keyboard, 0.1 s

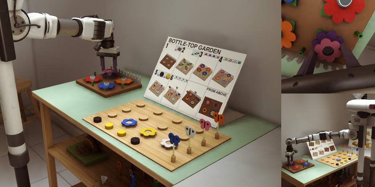R -165 539 1714, 2 100 1, -94 1 34, 55. Base. Camera 601, 0 37 93, 100 0 0

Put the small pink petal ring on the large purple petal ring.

> f1 w1 x9
